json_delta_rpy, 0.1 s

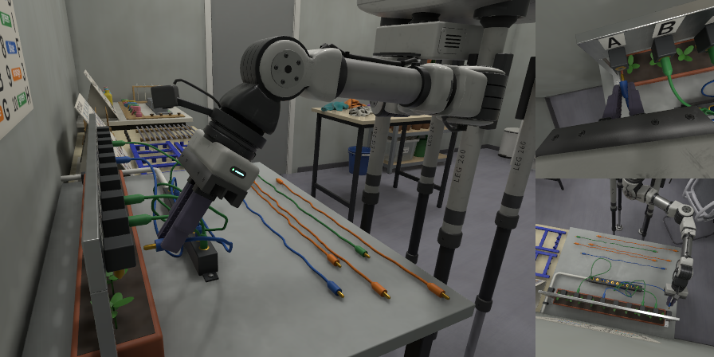R 890 326 173, 56 -1 -83, -1 -100 1, 13. Base. Camera 950 687 370, -42 -84 -33, -90 44 3

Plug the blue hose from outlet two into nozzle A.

{"arm": {"position": {"x": 3.0, "y": 0.0, "z": -0.1}, "grip": 0.00}}
